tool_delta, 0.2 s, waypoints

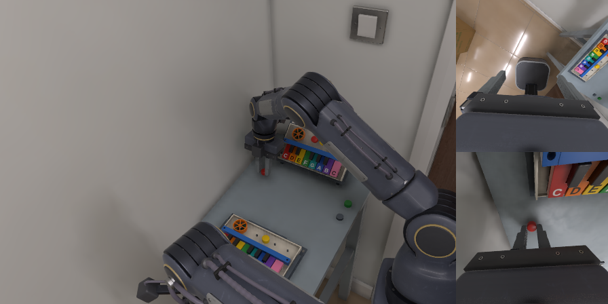R 7 875 852, -8 99 -11, 82 0 -57, 20. L -86 637 262, 0 100 0, 14 0 99, 110. Base. Camera 901, -8 68 73, 99 12 0

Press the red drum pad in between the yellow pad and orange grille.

R492503481500500502490 L500500500500500500500 B500500500
